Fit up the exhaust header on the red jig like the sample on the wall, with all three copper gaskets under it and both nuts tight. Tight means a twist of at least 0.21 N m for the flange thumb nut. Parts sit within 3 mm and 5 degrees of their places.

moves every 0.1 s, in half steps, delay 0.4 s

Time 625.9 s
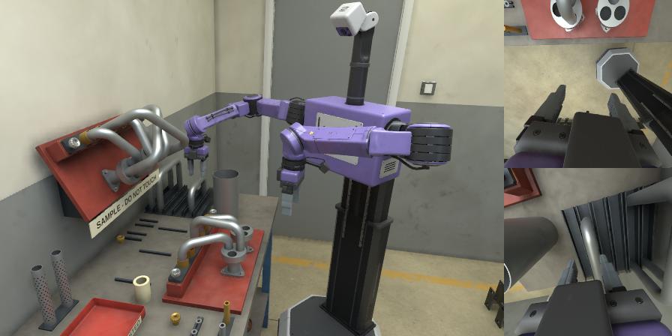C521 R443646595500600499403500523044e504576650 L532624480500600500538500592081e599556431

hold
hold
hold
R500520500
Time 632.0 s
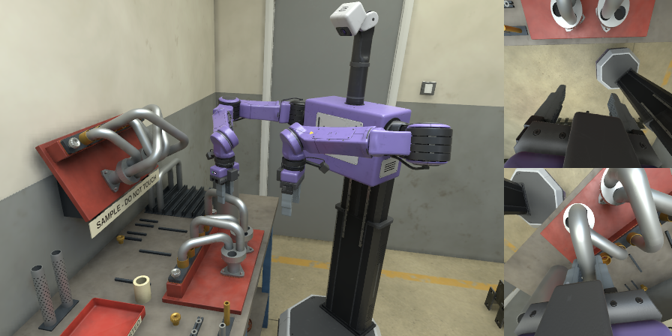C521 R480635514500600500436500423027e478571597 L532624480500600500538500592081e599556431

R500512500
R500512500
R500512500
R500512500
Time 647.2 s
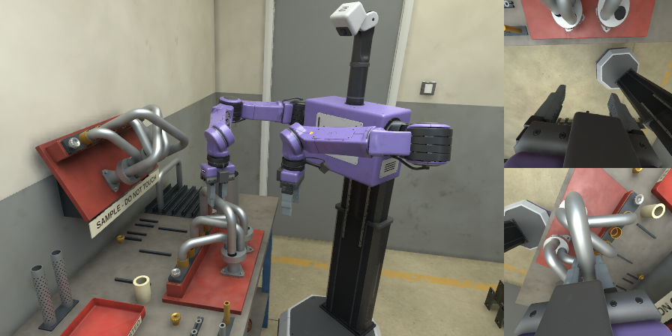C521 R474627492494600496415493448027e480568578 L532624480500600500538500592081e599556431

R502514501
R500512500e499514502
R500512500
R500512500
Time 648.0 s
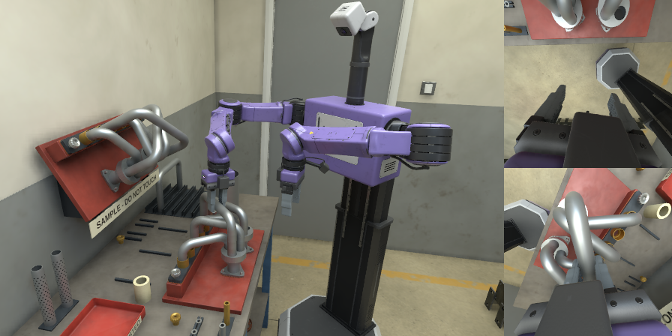C521 R474632492494600496415493448027e480570578 L532624480500600500538500592081e599555431

hold
R500502500500500500515
R500502500500500500509
hold
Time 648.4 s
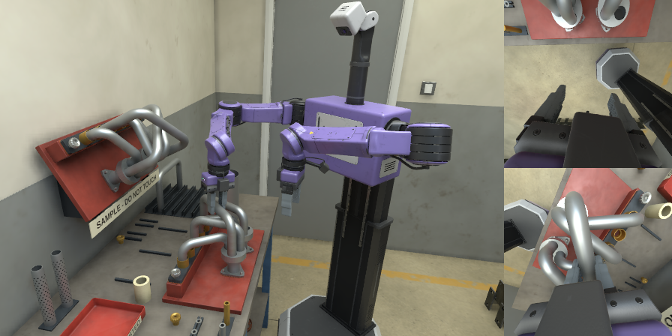C521 R474634492494600496415493448027e480572578 L532624480500600500538500592081e599555431

hold
hold
hold
R502474501
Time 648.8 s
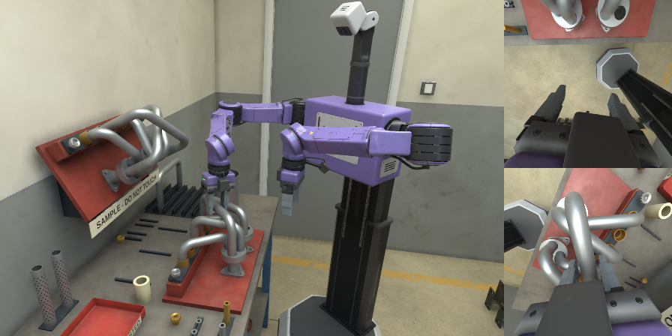C521 R474634492494600496415493448036e480572578 L532624480500600500538500592081e599555431

R503450504
R503440506
R502448513
R495456538500502500500e494484540
R487460568500504500508
R478462602501510498500
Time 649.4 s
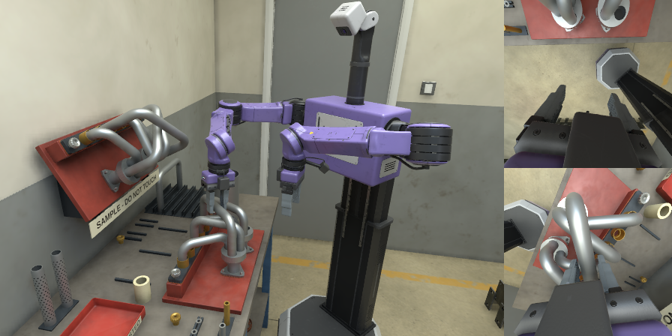C521 R474632492494600496415493448036e480570578 L532624480500600500538500592081e599555431

R472466626501518498500
R467470639501524498500e503490632
R462476643499528497500e511500637
R453484643499528497500e520508634
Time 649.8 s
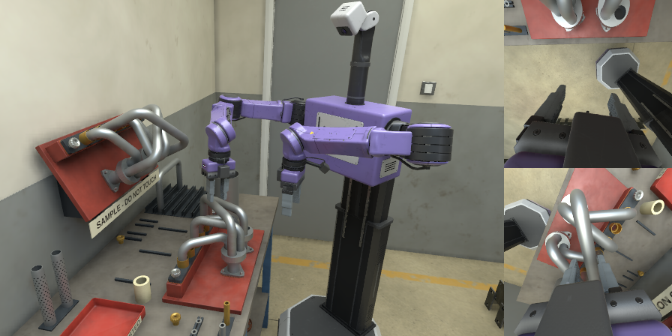C521 R474625495494600496415492449036e479566583 L533624480500600500538500592081e599555431

R442492642502528496500e526514626
R434500637502530496500
R426506635502530496500
R419510631502530496500
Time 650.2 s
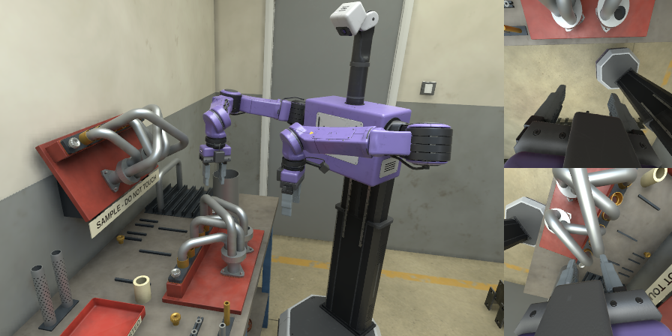C521 R469619517494600496409493459044e479564603 L532624480500600500538500592081e599556431

R414512626502530496500
R411512624502530496500
R409512623502530496500
R410510622501528498500
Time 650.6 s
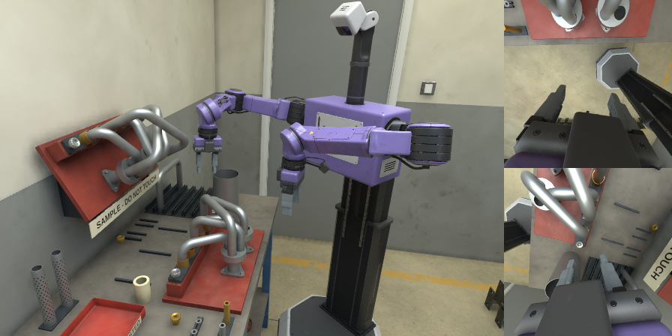C521 R460618538495600496404494473044e483566621 L532624480500600500538500592081e599555431

R410510622502528496500
R410508622504528497500e514514524
R408508621504530497500
R408508621504530497500
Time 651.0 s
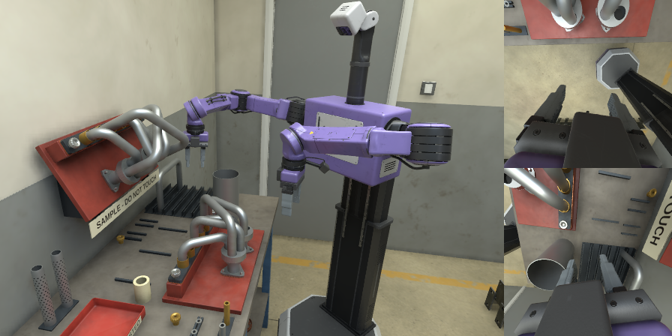C521 R446620558496600498401496489044e489569632 L532624480500600500538500592081e599555431

R408508621502528496500
R408510621501522498500
R410512617501516498500
R422516601
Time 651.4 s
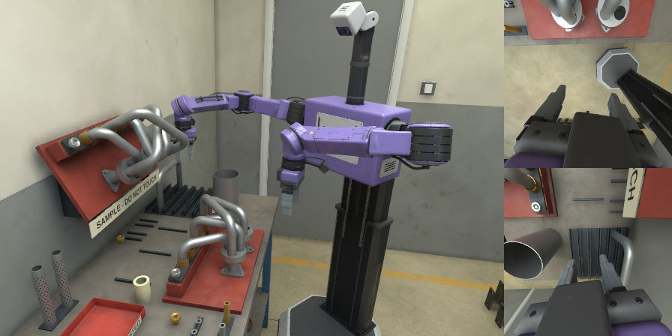C521 R432621577498600499400498504044e492570637 L533624480500600500538500592081e599556431

R437516582502504501500
R460512551
hold
hold
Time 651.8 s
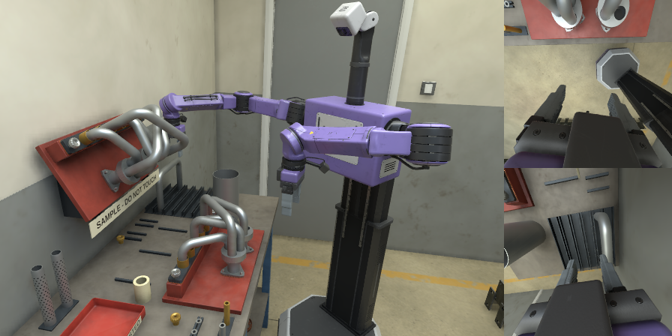C521 R419622593500600499401500516044e491571636 L532624480500600500538500592081e599556431

R497500501
hold
hold
hold
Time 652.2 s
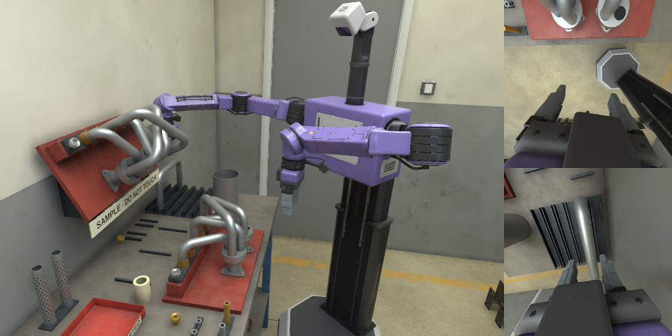C521 R410625606501600500402501519044e489571633 L532624480500600500538500592081e599556431

R500500500
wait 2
R500518500
R500538500
R500554500
R500558500
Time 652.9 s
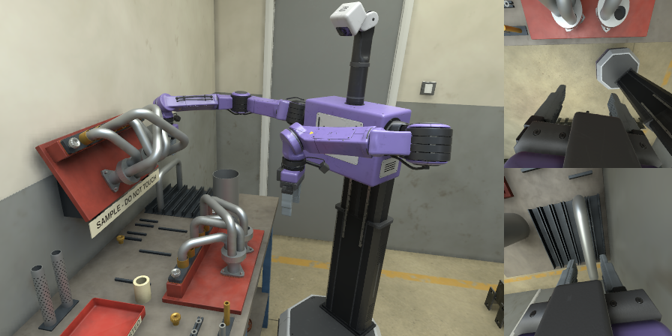C521 R409625606500600500402500519044e489571633 L532624480500600500538500592081e599556431

R500560500
R500560500e496518498
R500560500e496518498
R500556500e498518495
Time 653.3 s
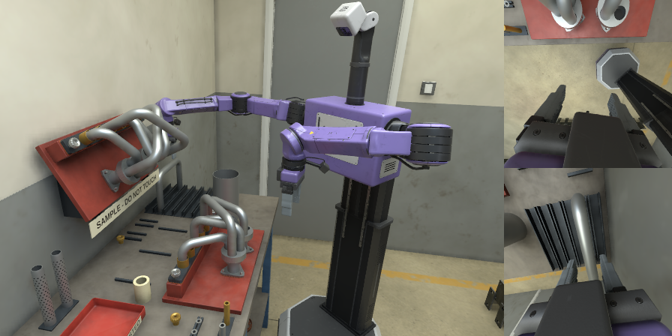C521 R409631606500600500402500519044e489571633 L532624480500600500538500592081e599556431

R499540502
hold
hold
hold
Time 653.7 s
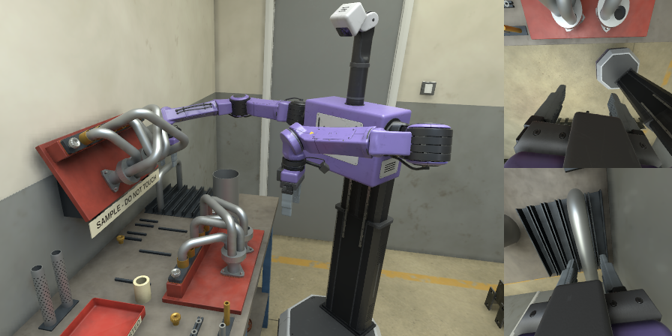C521 R409639606500600500402500519044e488574632 L532624480500600500538500592081e599556431

R501500498
R501500498500500500460
R500500500500500500460
R500500500500500500460
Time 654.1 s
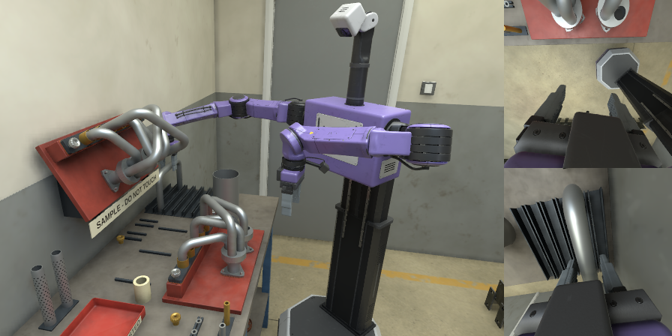C521 R409644607500600500402500519044e488575632 L532624480500600500538500592081e599556431

R500500500500500500490
R500500500500500500490
R500500500500500500490
hold
hold
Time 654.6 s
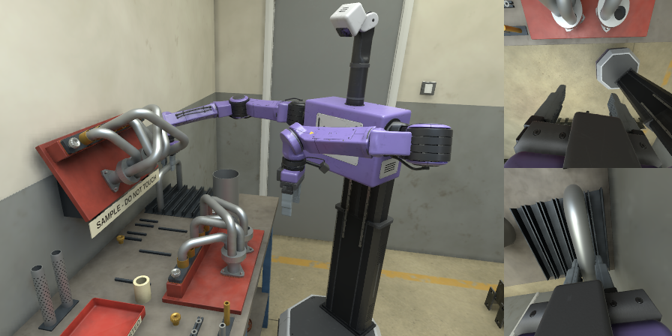C521 R409644607500600500402500519027e488575632 L532624480500600500538500592081e599556431

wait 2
R500474500
R500446500
R501414498
R507396495
R520384484
R535380469
R554384452502502501500
R569390437504504502500
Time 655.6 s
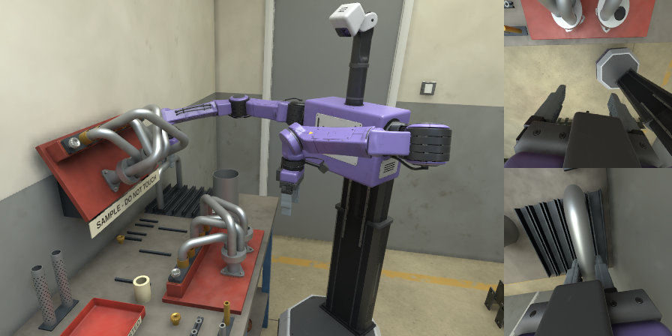C521 R409638607500600500402500519027e488574632 L532624481500600500538500592081e599556431

R583402425504508502500
R592412416504512502500
R598422413504516500500
R600430409506518501500e500490500
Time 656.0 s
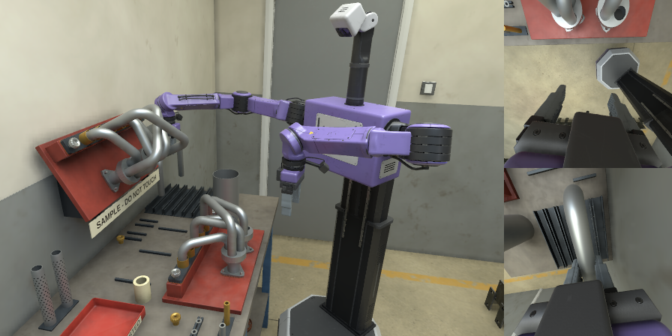C521 R412623604500600501402500519027e491570635 L532624480500600500538500592081e599556431

R601436407506518501500
R603440404505518503500
R604442402505518503500
R606442403505520503500
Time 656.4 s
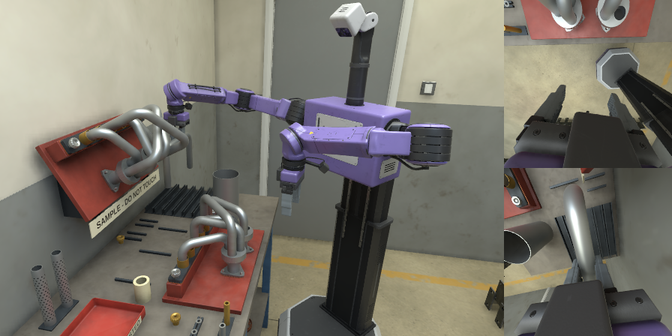C521 R424608592499600503403498524027e493568638 L532624480500600500538500592081e599556431

R606442403505520503500
R604442402504520502500
R602440401504518502500e483444447
R602438401502518501500e484440441
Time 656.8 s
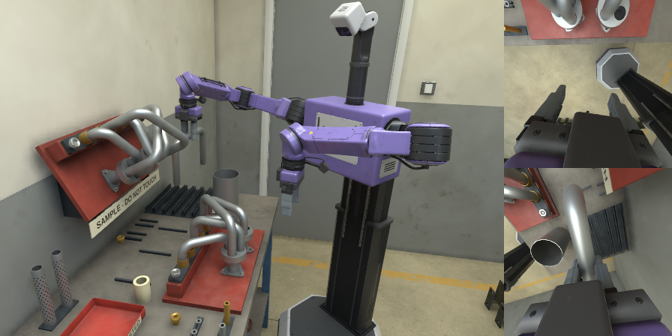C521 R442598576498600507407496535027e492565636 L532624480500600500538500592081e599556431

R601438400502518501500
R599438399499520502500
R596438396497520501500
R592440391496520503500e502430414
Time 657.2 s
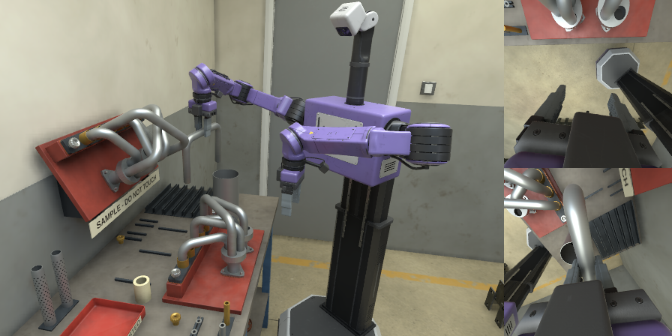C521 R457589561498600509411494545027e489558630 L532624480500600500538500592081e599556431

R584444384496520500500
R577456378496520500500
R558474374494518499500
R539498375493518501500e502476396
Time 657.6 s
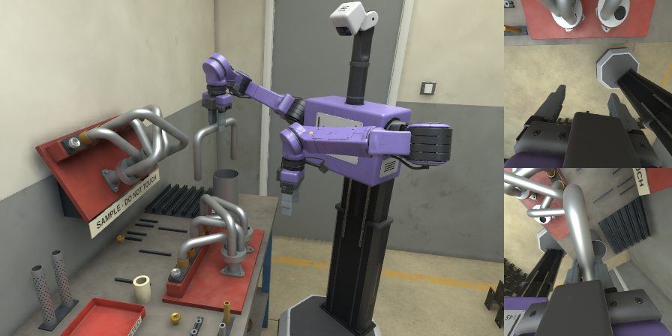C521 R472580545498600510416493554027e488547619 L532624480500600500538500592081e599555431

R514528380493518501500e493504398
R495556385493518501500
R478582392494518499500
R467600402494518499500
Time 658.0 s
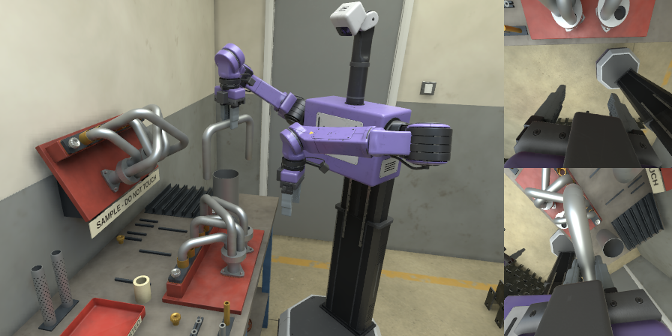C521 R484573527499600508423494563027e489537604 L532624480500600500538500592081e599555431

R464614416494520499500e480560432
R463624430494520499500e480568445
R467632443496518500500e480572457
R471634457496516500500e483570465
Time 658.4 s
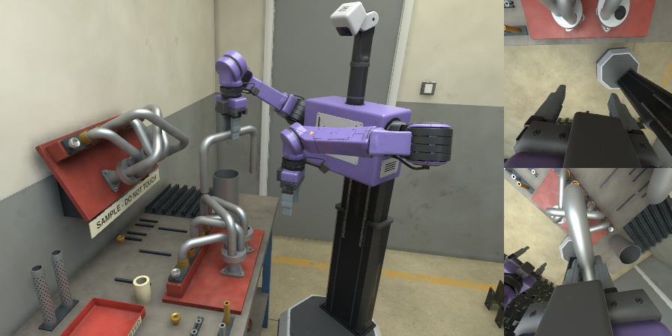C521 R484580509499600505429496571027e487538589 L532624480500600500538500592081e599555431

R481624471e486560476
R488602484e488552484
R495568493500504500500
hold
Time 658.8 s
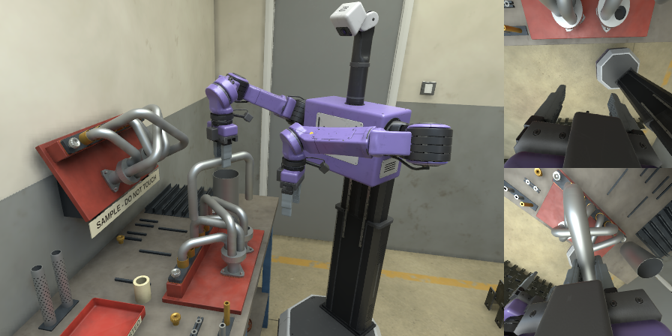C521 R479596497500600502436499577027e484548579 L532624480500600500538500592081e599556431

hold
hold
hold
hold
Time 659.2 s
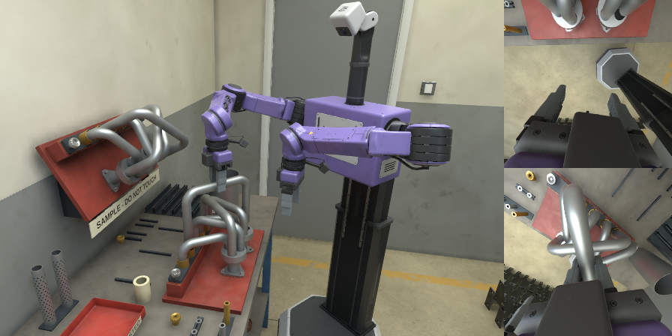C521 R475616493500600501441499580027e482557576 L532624480500600500538500592081e599556431

hold
R502500501
R501504503
R501508503
R501510503498500499500
R501512503
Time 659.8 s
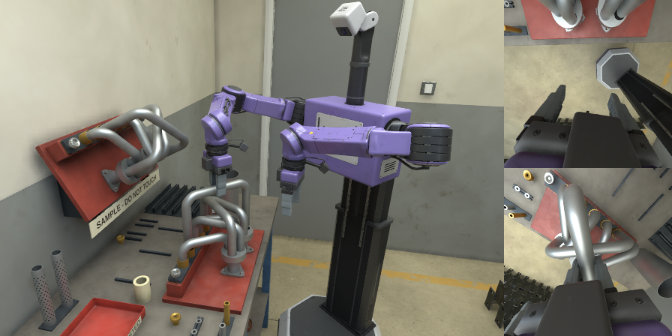C521 R475618493500600501441499581027e482558576 L532624480500600500538500592081e599556431

R502512501
R502512501
R502512501
R502514501
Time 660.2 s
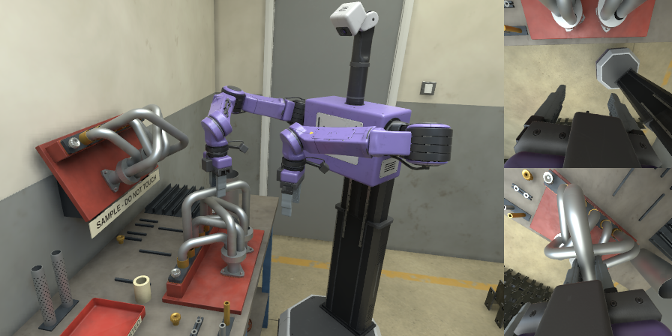C521 R475619493500600501441500581027e482558576 L532624480500600500538500592081e599556431

R500514500
R499514502
R499512502
R502512501
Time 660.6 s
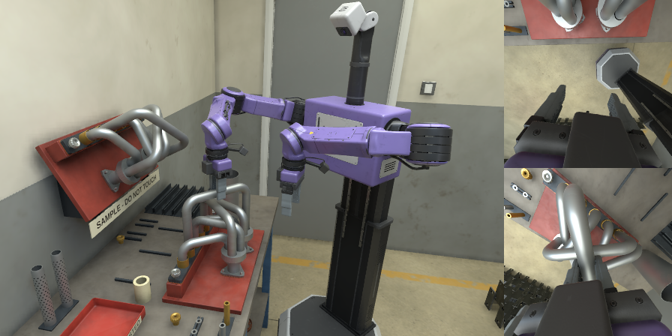C521 R476621493500600500441500581027e482559576 L532624480500600500538500592081e599556431

R502512501
R502510501
hold
hold
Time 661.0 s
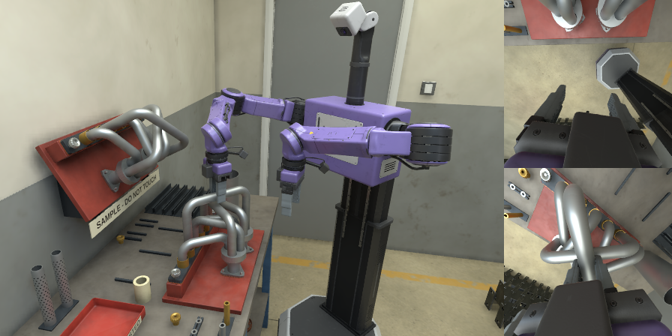C521 R475624493501600500441500581027e481560576 L532624480500600500538500592081e599556431

hold
R500498500
hold
hold
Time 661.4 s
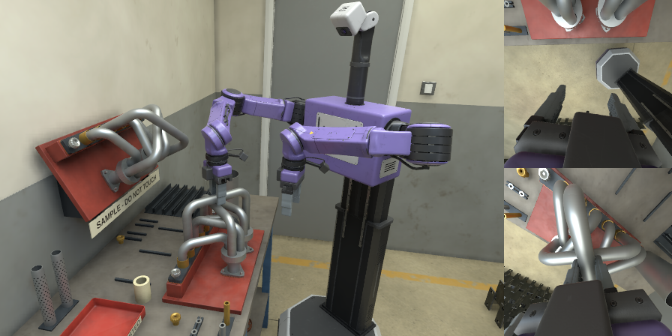C521 R476626493500600500441500581027e481561576 L532624480500600500538500592081e599556431

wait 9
R502500501500500500515
R502500501500500500509
hold
R500500500
hold
hold
hold
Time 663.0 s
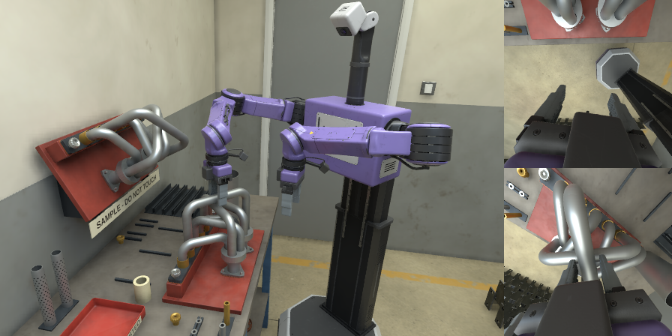C521 R476625493501600500441500581038e481561576 L532624480500600500538500592081e599556431

hold
R500478500
R502456501
R501446503
R500450509
R497454530e497482530
R494456556500500500540e492484555
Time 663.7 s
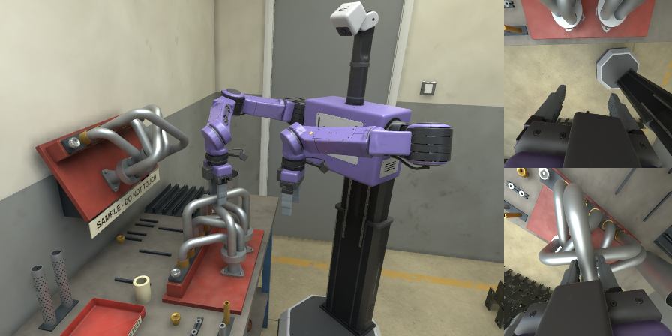C521 R476625493501600500441500581036e481560576 L532624480500600500538500592081e599556431

R488456587500500500540e490484588
R487458611500500500526e492484610
R486462629e498490624
R486468636e504498630
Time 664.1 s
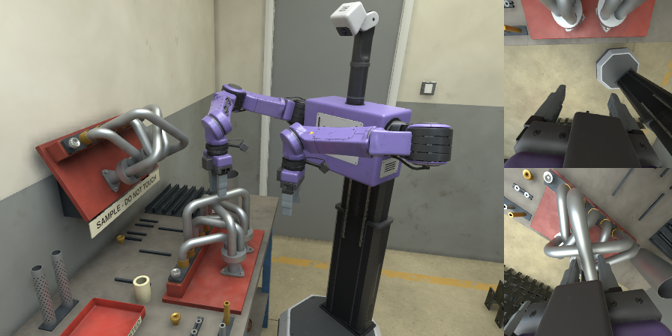C521 R476618494500600500441500581036e482556578 L533624480500600500538500592081e599556431

R486478641e511510634
R488486642
R490496643
R490500643
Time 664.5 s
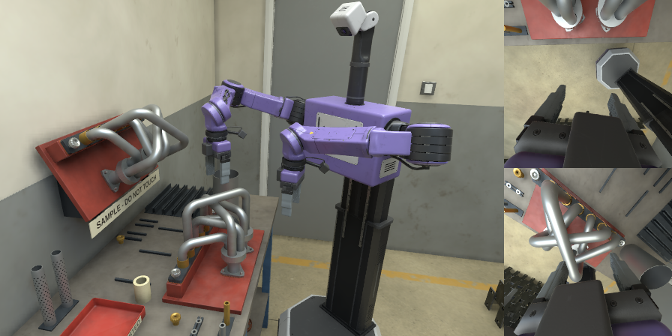C521 R474611507500600499441500581080e481554593 L532624480500600500538500592081e599556431

R490504643
R491506641
R491508628
R493506608
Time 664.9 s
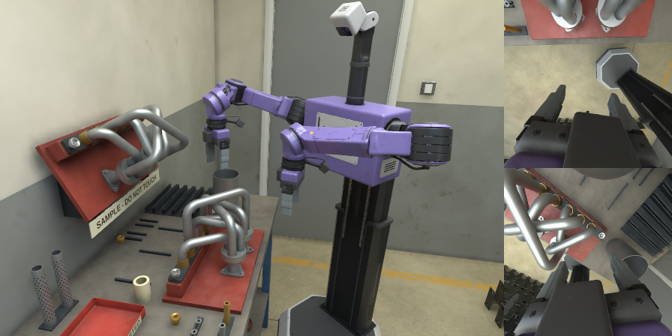C521 R472607528500600499441501581080e483556615 L532624480500600500538500592081e599556431

R496506573
R498504540
hold
hold
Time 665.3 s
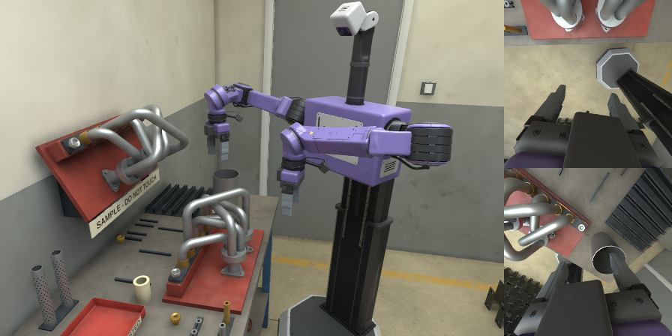C521 R470608553500600499441501581080e491563634 L532624480500600500538500592081e599556431

hold
hold
hold
hold
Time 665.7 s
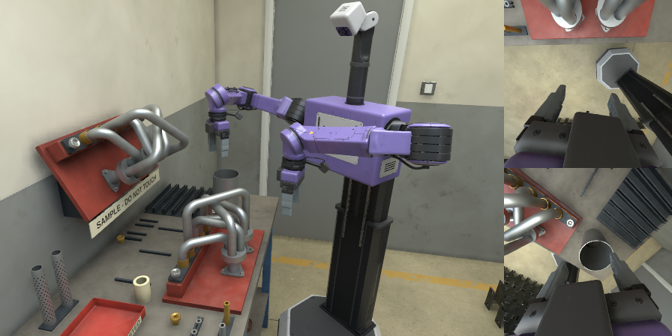C521 R470609562500600499441501581080e495567641 L532624481500600500538500592081e599556431

hold
hold
hold
hold
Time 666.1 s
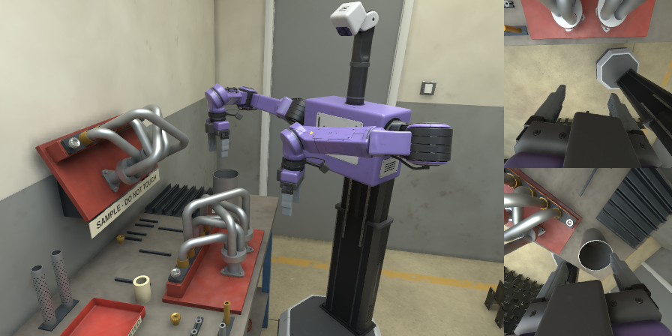C521 R470609562500600500441500581080e495567641 L532624480500600500538500592081e599556431

hold
hold
hold
hold
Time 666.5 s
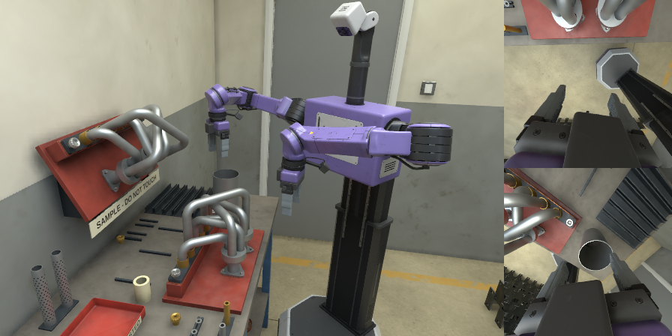C521 R470609562500600500441500581080e495567641 L532624480500600500538500592081e599555431

hold
hold
hold
hold
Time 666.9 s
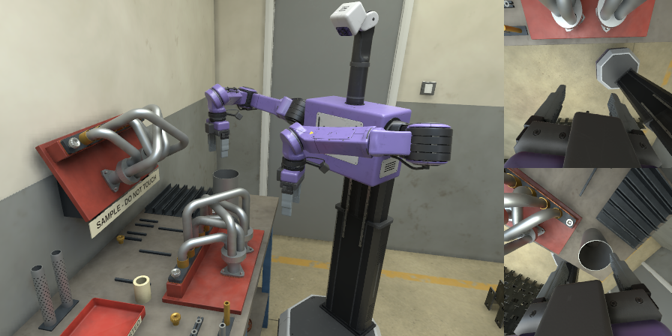C521 R470609562500600500441500581080e495567641 L532624480500600500538500592081e599555431

done
